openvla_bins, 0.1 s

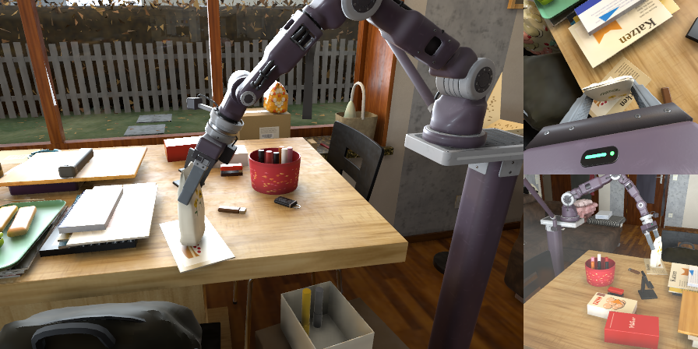R -154 33 782, -46 79 40, 16 -37 92, 76. Camera 1211, -1 -93 -37

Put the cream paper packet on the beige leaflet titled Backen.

128 129 129 128 128 128 158
